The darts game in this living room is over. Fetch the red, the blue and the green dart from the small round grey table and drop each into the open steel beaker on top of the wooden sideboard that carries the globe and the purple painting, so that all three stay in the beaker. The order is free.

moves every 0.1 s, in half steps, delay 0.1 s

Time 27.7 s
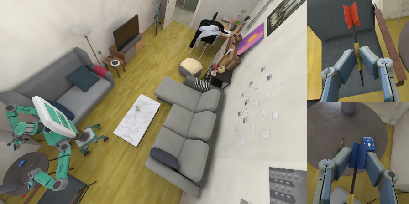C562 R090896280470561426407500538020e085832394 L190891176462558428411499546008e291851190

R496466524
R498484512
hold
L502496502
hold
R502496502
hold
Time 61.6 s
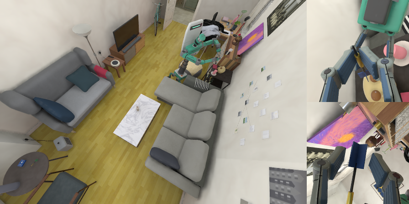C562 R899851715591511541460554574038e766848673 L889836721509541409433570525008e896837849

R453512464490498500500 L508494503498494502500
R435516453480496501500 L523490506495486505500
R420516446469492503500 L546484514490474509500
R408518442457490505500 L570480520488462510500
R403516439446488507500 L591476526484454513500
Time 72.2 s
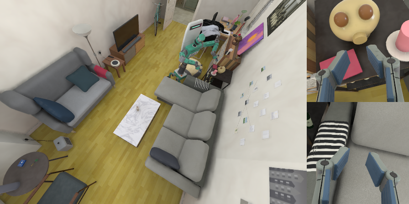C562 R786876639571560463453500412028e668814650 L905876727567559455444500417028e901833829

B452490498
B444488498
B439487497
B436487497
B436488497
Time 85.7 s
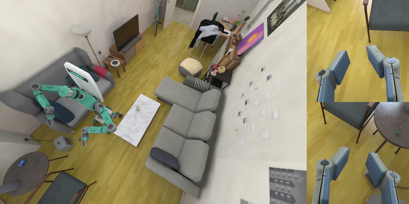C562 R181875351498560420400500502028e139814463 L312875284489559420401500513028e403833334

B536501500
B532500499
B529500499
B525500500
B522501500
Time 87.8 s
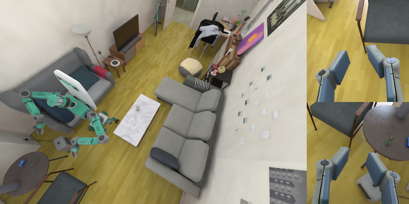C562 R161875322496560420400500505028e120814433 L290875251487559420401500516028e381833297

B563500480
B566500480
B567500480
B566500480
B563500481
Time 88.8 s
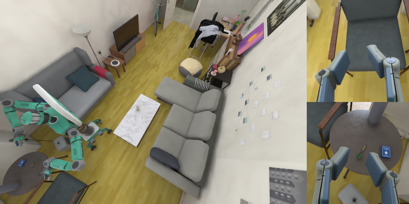C562 R115876285486560421402500518028e090814401 L234876198477559423404500528028e331833232

B508501496
B509504488
B519508472
B533513455
B543516442
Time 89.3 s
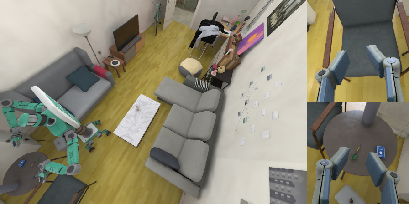C562 R108875285482559421403500523028e088814400 L223874192473558423406500533028e321833220

B548517435
B549517433
B546516437
B539513447
B528509462
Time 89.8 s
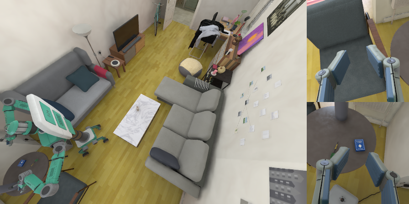C562 R085875289465560428410500544028e092814408 L176876173457559432415500553028e277833180

B515505479
hold
hold
hold
hold
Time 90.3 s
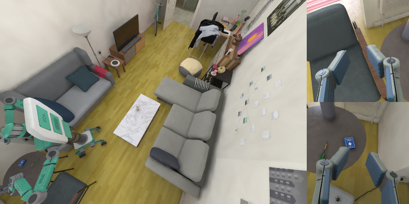C562 R077875294460560431414500551028e093814412 L160875171452559435420500559028e261832170

hold
hold
hold
hold
hold
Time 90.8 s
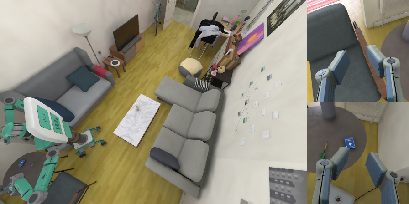C562 R077875293460560431414500551028e093814411 L160875171452559435420500559028e262833170

L494508509500502498508
L485520520501504496500
L472538534503506492500
L460556546504508489500
L448572558507510485500
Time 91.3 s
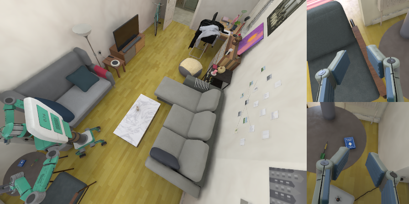C562 R077875293460560431414500551028e093814411 L157880174452561437421502562031e256832169

L440582567507512485500
L437586571508510487500
L437588573508508489500
L439588571508506491500
L440588569508504491500
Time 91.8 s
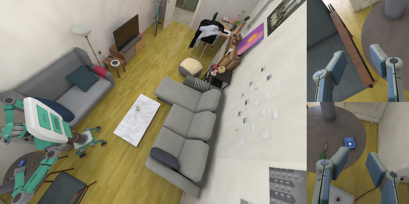C562 R077875293460560431414500551028e093814411 L141903191455570445427507568036e227833172

L440586569507502493500e394554539
L437586571507502495500e399562546
L440586569505498497500
L440584567504496499500
L440586567504492501500
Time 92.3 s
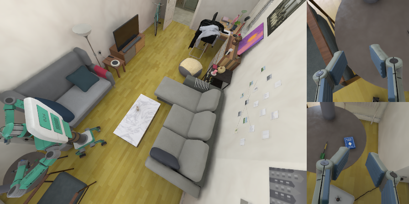C562 R077875294460560431414500551028e093814411 L124927209460576449428508569036e199847183

L438586567506490503500
L438586567503488505500
L440586565503484507500
L441584563501482508500
L443582559501480508500
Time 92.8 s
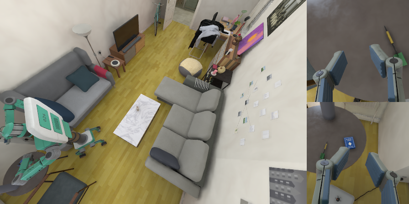C562 R077875294460560431414500551028e093814411 L107951227464577448421505561036e179866203

L451578552501482508500
L458570544501486506500
L471554530499492504500
L481538519
L491522507
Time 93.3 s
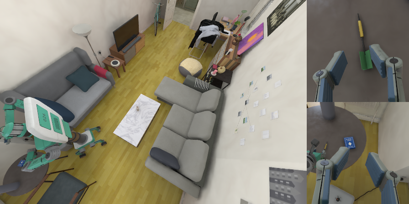C562 R077875294460560431414501551028e093814411 L095971241469576443413501549036e170885230

L498510502
L500502498
hold
hold
L502496498
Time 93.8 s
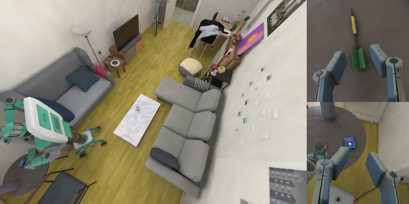C562 R077875294460560431414500551028e093814410 L093975242468576443413501549036e170887234

hold
hold
hold
L505496497
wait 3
L502502500
L502510498
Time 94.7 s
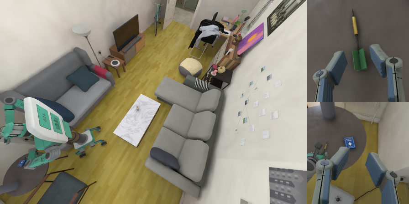C562 R077875294460560431414501551028e093814410 L093975242468575443413501549036e170887233

L504522499502502502500
L506528499
L506530499
L504524499500502500464
L504516501
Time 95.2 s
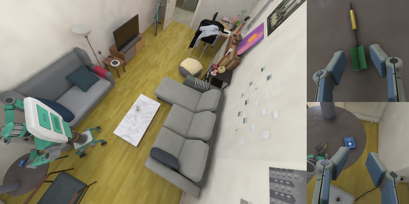C562 R077875294460560431414500551028e093814410 L094981242467576443413500550036e171891236

L502508500
hold
hold
hold
L504490501
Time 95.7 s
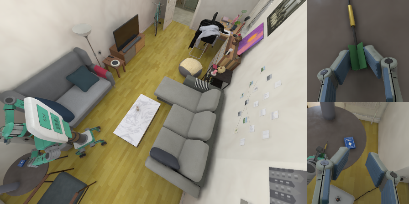C562 R077875294460560431414500551028e093814410 L094984242467575444414500551021e172893238

L504480499
L507462493
L514446486
L527428474498500502500
L537416460496500501500
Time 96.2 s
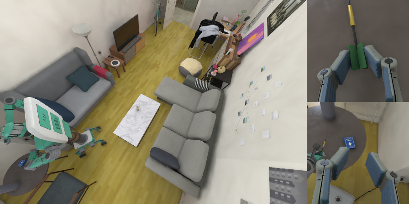C562 R077875294460560431414501550028e093814410 L096976240466575444414499551021e171888231

L550410446495502503500
L557406437495502503500
L562404431495502503500
L564402432494502501500
L564404432494502501500
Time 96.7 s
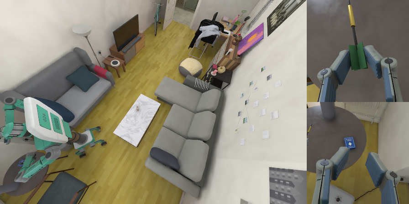C562 R077875294460560431414501550028e093814411 L109952225462572442415498553021e178871206

L564404432493500503500
L564404432493500503500
L564404432493502503500
L564404432493502503500
L564404432493502503500
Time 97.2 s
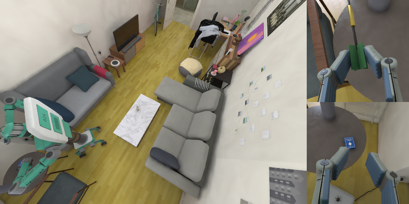C562 R077875294460560431414501550028e093814411 L125927208459568439417499555021e195852186

L563402429493502503500
L563404429
L564404432495500503500
L564404432493502503500
L564404434493502503500
